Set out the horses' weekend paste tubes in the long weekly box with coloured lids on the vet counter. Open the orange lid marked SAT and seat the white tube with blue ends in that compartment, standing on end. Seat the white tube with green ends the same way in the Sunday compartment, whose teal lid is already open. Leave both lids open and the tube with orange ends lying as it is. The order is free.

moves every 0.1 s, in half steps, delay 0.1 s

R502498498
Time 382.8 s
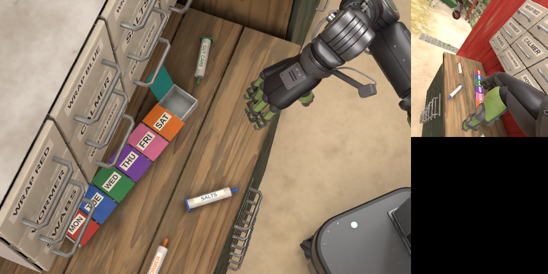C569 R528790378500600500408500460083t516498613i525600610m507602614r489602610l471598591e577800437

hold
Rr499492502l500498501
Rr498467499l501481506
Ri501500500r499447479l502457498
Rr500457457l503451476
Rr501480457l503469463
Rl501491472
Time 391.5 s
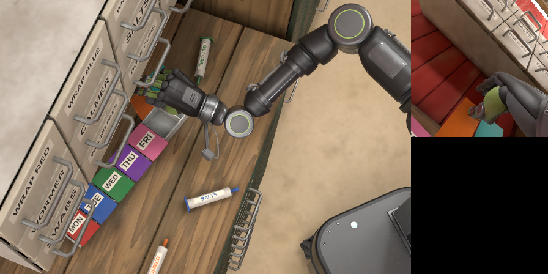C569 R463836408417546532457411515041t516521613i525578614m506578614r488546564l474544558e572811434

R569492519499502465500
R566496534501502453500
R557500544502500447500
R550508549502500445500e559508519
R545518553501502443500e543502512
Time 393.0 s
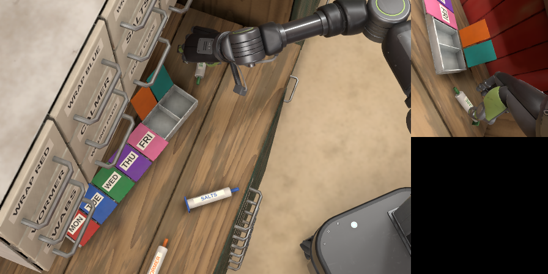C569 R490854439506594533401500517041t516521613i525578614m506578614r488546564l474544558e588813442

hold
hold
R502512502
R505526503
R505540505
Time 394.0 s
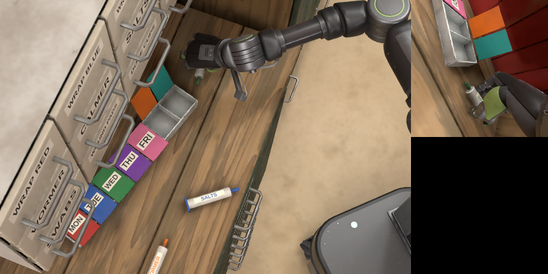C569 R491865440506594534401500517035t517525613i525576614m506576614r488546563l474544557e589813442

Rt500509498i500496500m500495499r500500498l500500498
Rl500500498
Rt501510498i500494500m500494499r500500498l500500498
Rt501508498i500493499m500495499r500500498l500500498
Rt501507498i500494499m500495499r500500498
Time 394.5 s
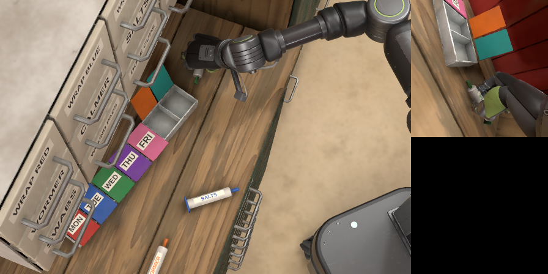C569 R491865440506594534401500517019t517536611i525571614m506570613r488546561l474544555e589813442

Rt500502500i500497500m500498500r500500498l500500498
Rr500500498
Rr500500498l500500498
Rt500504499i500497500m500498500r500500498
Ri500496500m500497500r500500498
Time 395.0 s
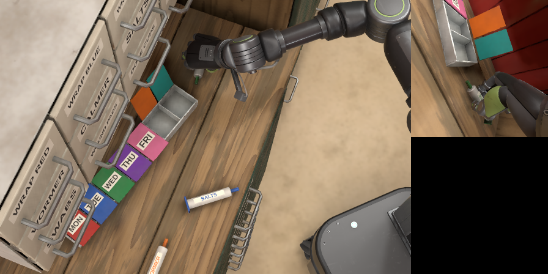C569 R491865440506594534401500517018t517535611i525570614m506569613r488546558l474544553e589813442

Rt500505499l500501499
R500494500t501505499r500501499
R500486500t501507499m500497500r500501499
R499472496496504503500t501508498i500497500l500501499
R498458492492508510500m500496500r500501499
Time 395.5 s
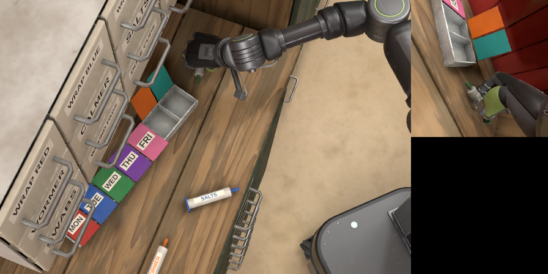C569 R491862440506594533402500518016t516535612i526568613m507568614r488547556l474545551e589813442

R497450486483514519500
R494450481473522528500
R491454475466528535500t502509497i499496499m500496498
R491460473464530537500
R493464473464530537500
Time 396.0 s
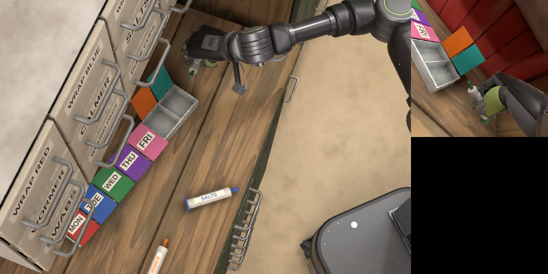C569 R489852436489598514408484536016t517535612i525568613m507567614r488548555l474546551e593815443

R491466473463530540500
R490470471461532540500
R492474471461532540500
R492478471462530538500
R490480471463530540500
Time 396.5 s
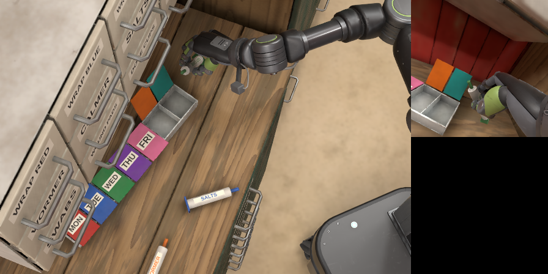C569 R485843428452587488433473569016t517536612i525568613m507567614r488548555l474546551e598819444

R490482469463532540500
R492486469463532540500
R490488469463532540500
R490492469462530538500
R490494467462530538500
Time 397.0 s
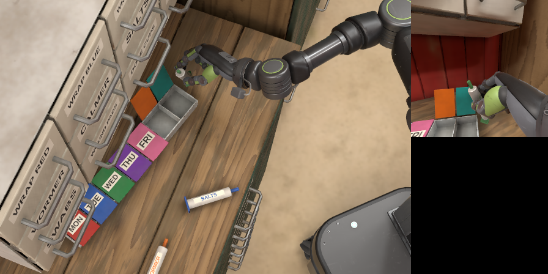C569 R482840421424563482461479590016t517536612i525568613m507567614r488548555l474546551e597821443

R490496469464530537500
R491498475470526532500
R494498481476518523500
R498498490486510513500
R501498494
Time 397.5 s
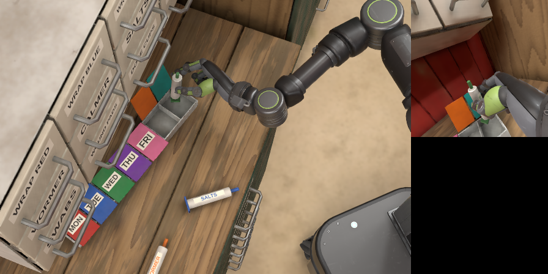C569 R479839415407535487484497599016t517536612i525568613m507567614r488548555l474546551e587818441

R502500498
R502498498500500500500
hold
R500500498
R500508498500500492500
R501518496501500484500
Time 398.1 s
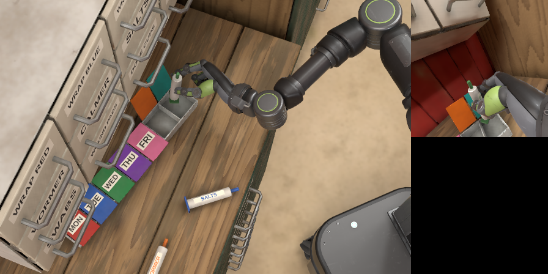C569 R479839415407535487485497599016t517536612i525568613m507567614r488548555l474546551e586818441

R501530496501500484500
R502540498502500487500
R502542500
R502534498
R502522498
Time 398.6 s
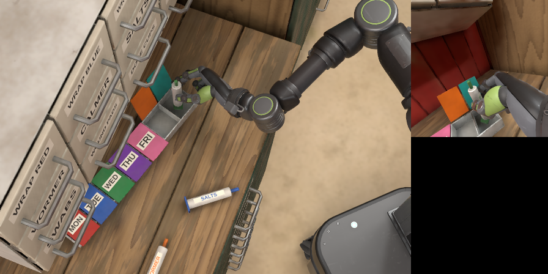C569 R479848415411545487485498599016t517536612i525568613m507567614r488548555l474546551e584817440

R502512498
hold
hold
Rt501509497i500496500m499495499
hold
Rt501511496i500495499m500494498
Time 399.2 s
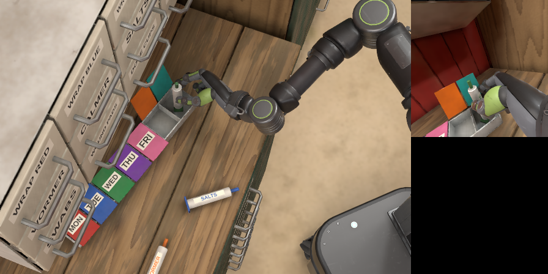C569 R479850414411544487485498599016t518536612i525568613m507567614r488548555l474546551e583816440

Rt500506498i500497500m500497499
Rt501500500i500501500m500501500
R500500498t500499500
Rt500498500i499502500m500502500
Rt499498500i500502500m500502500
Rt500497500i500503500m500503500
Rt499493500i500506500m500507500r500500501l500499503
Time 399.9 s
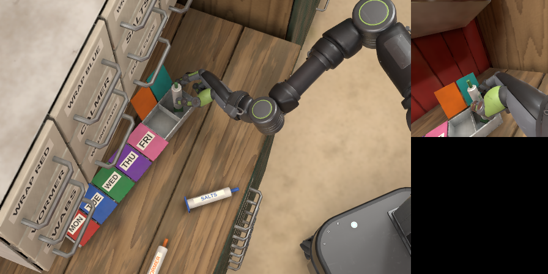C569 R479851414411545487485498599022t518533612i526571614m507570614r488548555l474546551e583816440

Rt499492501r500499505
Rt499493501r500500504l500499505
Rr500500502l500500503
Rm500501500r500499504l500499503
Rr500499504l500499503
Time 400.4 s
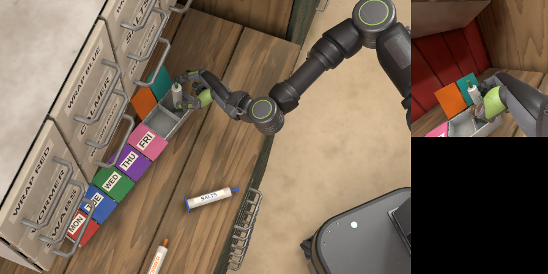C569 R479851414411545487485498599035t516525613i525576614m507576614r488547559l474545555e583816440

Rt500499500
hold
hold
R510496500
R518494501
R535490501
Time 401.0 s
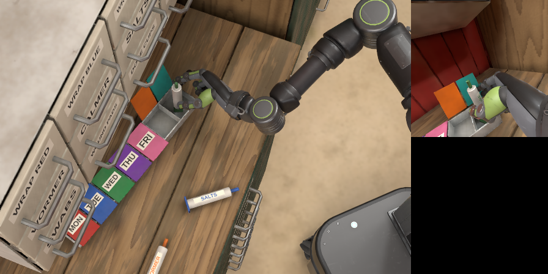C569 R481850415411545487485498599037t516524613i525576614m507577614r488546563l474544558e585817441

R544490498499500496500t500498500i500502500m500502500
R546492477502498489500
R539496450504496481500
R529502417507494470500
R521504396509492462500
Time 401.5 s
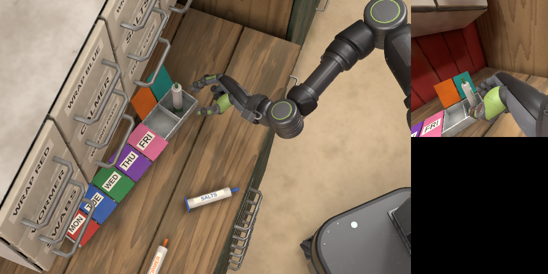C569 R491849409416553486483498599040t516522613i525578614m507579614r488546563l474544558e590820442

R521506384510492457500
R521508384510492455500
R521508384510492455500e404424425
R519508384510490455500
R521510386510490457500
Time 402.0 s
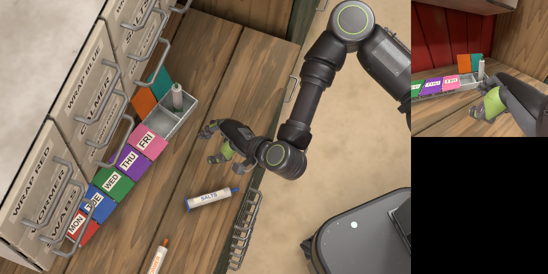C569 R496852380442581487475498597040t516522613i525578614m507579614r488546563l474544558e567803430

R518508395509492462500
R517506419507494470500
R512504447504496479500
R507500474
R502498491499498496500
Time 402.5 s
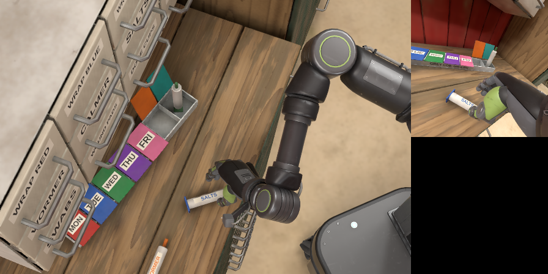C569 R500854359467594490470499595040t516522613i525578614m507579614r488546563l474544558e553793409

R502498500
hold
hold
hold
R500512500
R500526500
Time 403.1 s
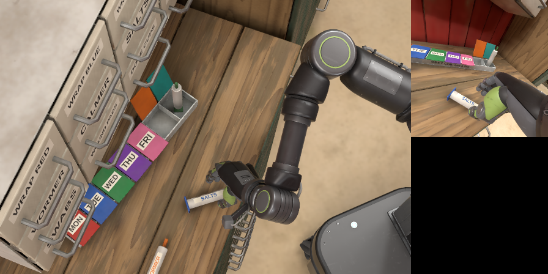C569 R500854359468594489469500595040t516522613i525578614m507579614r488546563l474544558e553793408

R498538498
R498540498t500503500i500503500m500497500
R498536498i500501500
R500522498m500497500
Ri500500501
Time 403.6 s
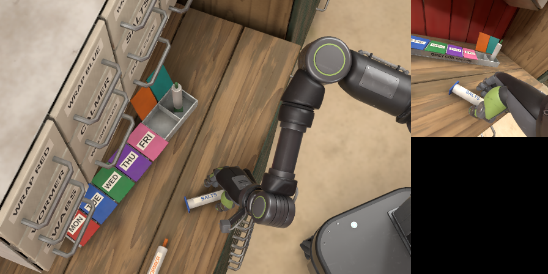C569 R499864359468594490469500595038t516524613i525580614m507576614r488546563l474544558e551796406

R502500500
Rt500503500i500497500m500497500
Rt500509500i500491500m500491500
Rt500511500i500488499m500488500
Rt500507500i500494500m500493500
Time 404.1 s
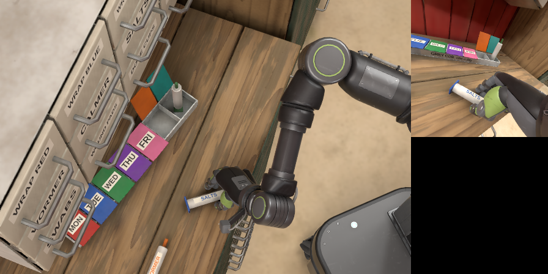C569 R499864359468594490469500595026t516530613i525573614m507571614r488546563l474544558e551796406

Rt500504499i500497500m500498499l500500499
Rt501508497i500497500m499497498r500500498l501500498
Rt501512495i499494499m499494497
Rr500500498l501500498
Rt501509497m500493498r500500498l500500498
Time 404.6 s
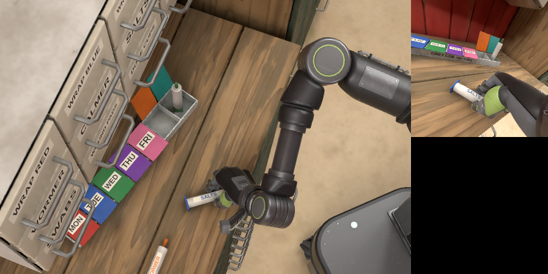C569 R499864359468594490469500595016t516535612i525567613m507568613r488546561l475544556e551796406

Rt501507498i500496499m500495499r500500498l500500498
Rr500500498l500500498
Rr500500498l500500498
R502494498i500497500r500500498
R502486498
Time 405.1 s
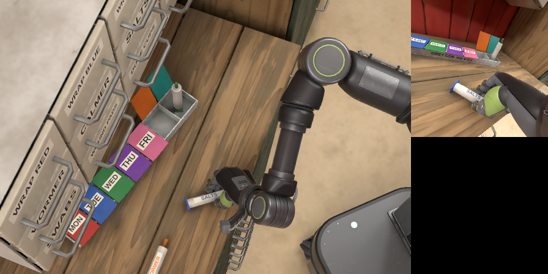C569 R499864359468594490469500595016t516535613i525566613m507567614r488546559l475544553e551796406

R500472500504498499500r500500498l500501499
R499458506509494494500
R496448513518486488500
R492446520529478482500
R487448527537472479500t501509498i499496500m500495499r500501499l500501499
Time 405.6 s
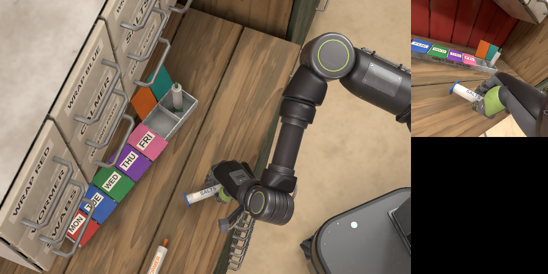C569 R499856361474596496463494593016t516535613i526566613m507567614r488546557l474545552e552793407

R483452530540470476500t501510497i499495499e503486495
R481458530542470474500t502512496m500494498r500501499
R480462532544470473500t502514495
R476464533544468473500t502515495i500496499m499493498
R474468534542468474500
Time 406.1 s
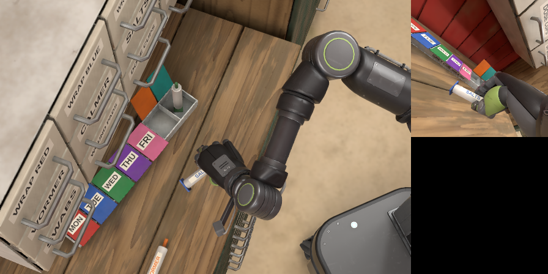C569 R494845370493596527437475573015t516534613i525565613m507566614r488548556l474546551e553789406

R474474534542468474500
R472478536542468476500
R468482537542468476500
R467486539542468474500
R465490539542468474500
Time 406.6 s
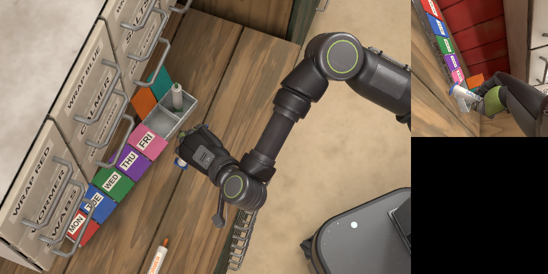C569 R486839381502580559414472542014t515534613i525564613m506566614r488548556l474546551e554785404

R465494539542468476500
R461498542544468475500
R459502542542470474500
R457506543540470474500
R457510543538470476500
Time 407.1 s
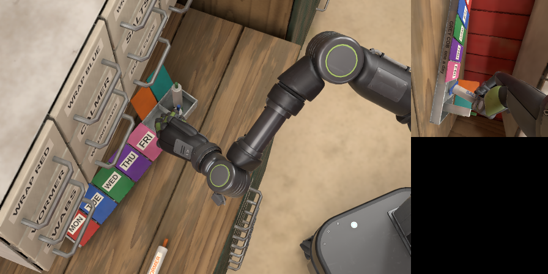C569 R476838392498553585401485507014t515534613i525564613m506566614r488548556l474546551e554784403

R464510537533474481500
R474506525524482485500
R486502513515488491500
R497500505t503511497i500499500m500496499
hold
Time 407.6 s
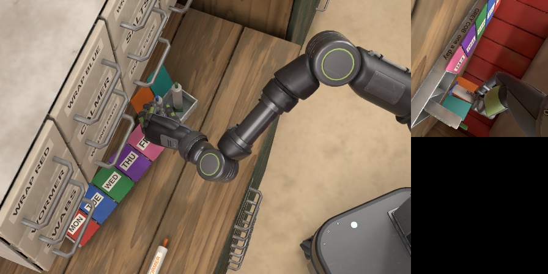C569 R468839400489534593401500488014t515534613i525564613m506566614r488548556l474546551e553785403

R504498499
Ri499497500
hold
hold
hold
